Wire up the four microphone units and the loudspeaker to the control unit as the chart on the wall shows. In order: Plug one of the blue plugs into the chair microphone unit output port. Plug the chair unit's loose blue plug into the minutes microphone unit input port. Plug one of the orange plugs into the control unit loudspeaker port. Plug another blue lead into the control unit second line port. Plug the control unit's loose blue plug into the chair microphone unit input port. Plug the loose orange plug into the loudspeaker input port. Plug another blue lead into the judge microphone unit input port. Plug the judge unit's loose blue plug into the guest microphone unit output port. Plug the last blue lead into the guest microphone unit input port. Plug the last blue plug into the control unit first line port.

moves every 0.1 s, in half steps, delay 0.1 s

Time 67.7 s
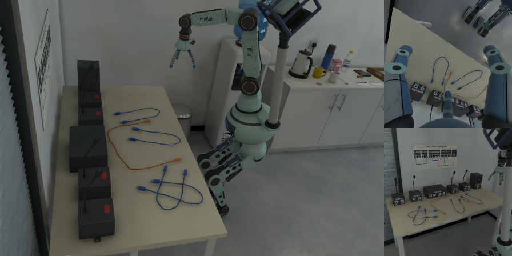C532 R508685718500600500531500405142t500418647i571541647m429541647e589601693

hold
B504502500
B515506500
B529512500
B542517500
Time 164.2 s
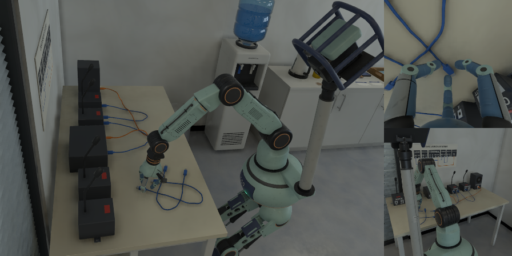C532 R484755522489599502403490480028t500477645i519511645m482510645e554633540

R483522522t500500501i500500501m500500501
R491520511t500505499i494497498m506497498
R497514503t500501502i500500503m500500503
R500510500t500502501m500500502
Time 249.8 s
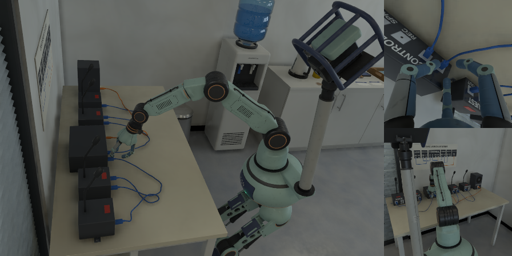C532 R446745562463593499541515410042t500474647i523513646m470514648e544641560

R559470518m506499499
R558472519
R558472519
R558472519
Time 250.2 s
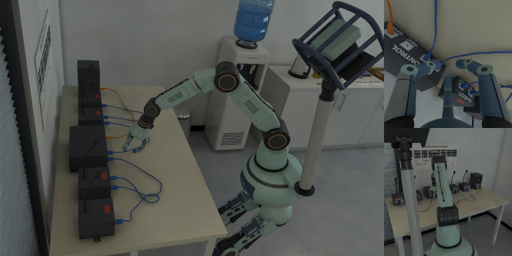C532 R460737566462593499541515410037t500474647i523513646m477513646e553629561

R559472518
R555474517
R534484509
hold
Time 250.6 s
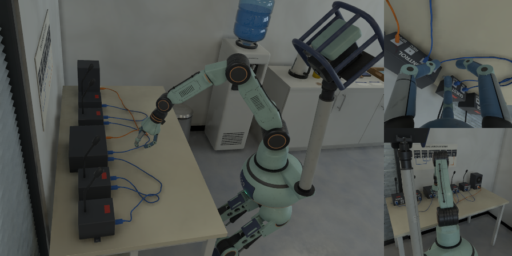C532 R471732569462593499541515410037t500474647i523513646m477513646e563620562

hold
hold
R502502479
R506504455
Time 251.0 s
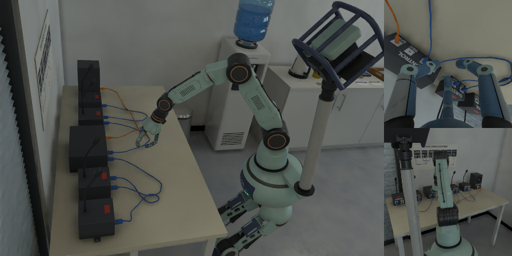C532 R472731569463593499541515410037t500474647i523513646m477513646e564619562

R507506431
R508508414498500499500
R509512402496500499500
R508514400496500499500
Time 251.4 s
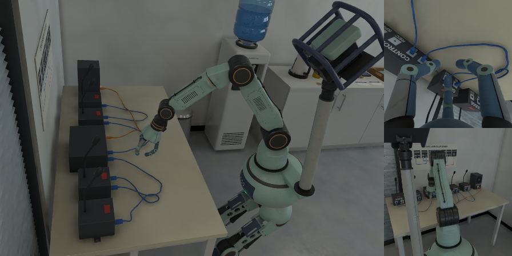C532 R474733552463593498541514410037t500474647i523513646m477513646e564619557

R507512396496500499500
R505512394
R503516397496502499500
R503518395
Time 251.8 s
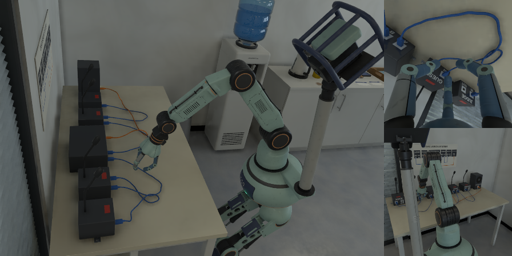C532 R475736529464593496541512410037t500474647i523513646m477513646e564621549

R501516398496500499500
R501518396494500500500
R499518398
R499518396496500501500
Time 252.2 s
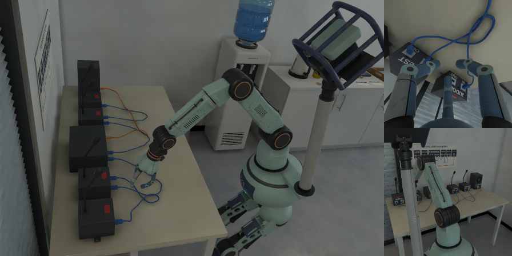C532 R475740506464593493540509409037t500474647i523513646m477513646e561626539

R498520399496500501500
R496520401496500499500
R495518412496500499500
R497516426496500501500
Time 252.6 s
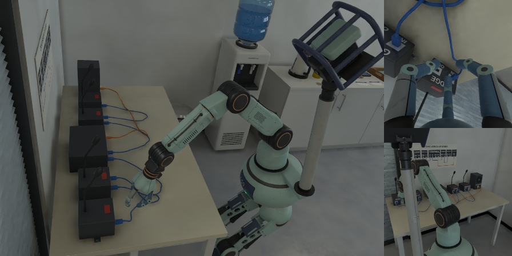C532 R474744484465593491540507409037t500474647i523513646m477513646e558635528

R497514440
R497510455
R497506474
R499502490
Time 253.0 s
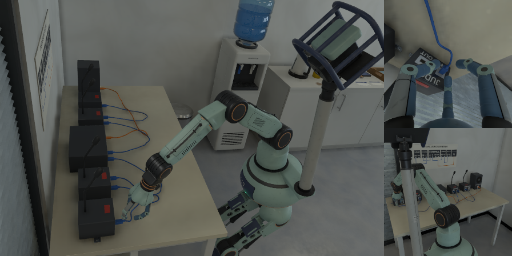C532 R474747472464593490540506408037t500474647i523513646m477513646e556642521

hold
R500500500
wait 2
R494506495t500505500i496498500m504498500
R488514493498500499500
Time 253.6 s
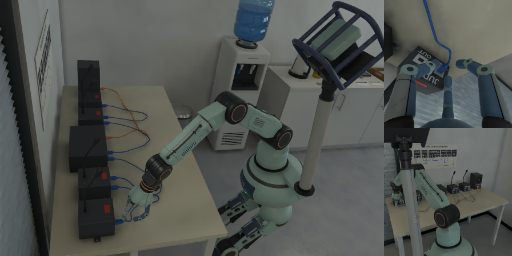C532 R474747471464593490540506408037t500474647i523513646m477513646e556642521

R485516490t500505500i496497500m504498500
R485514490t500502499i497498499m503498499
R486516489500502500500t500508496i490494495m510494495
R487514491t500503499i497498499m503498499
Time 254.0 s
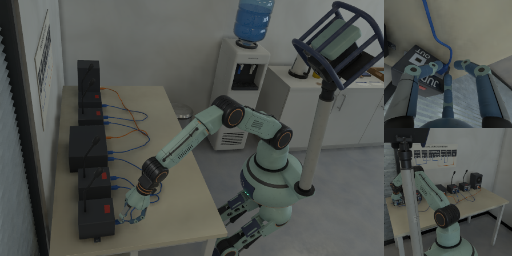C532 R471750469465593489540504408026t500479646i519511646m481511646e554647519

R493510496t500506498i493496497m507496497
R497502497499500502500
Rt500505499i494497498m505496498
Rt500506498i495497498m506495497
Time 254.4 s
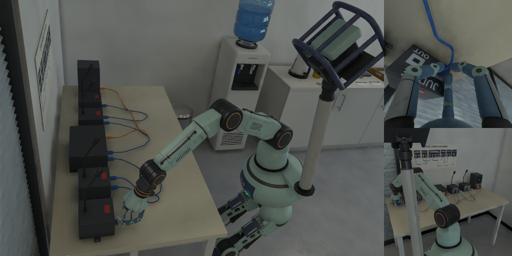C532 R469752468464593489539504408014t500484644i511507643m488509644e553650518

R498502499i497498499m505496498
R491506498499500504500t500503499i501500501m502497499
R487508498500500506500t500501500i502501502m500498500
R489506497499500504500t500511495i489493494m512490493
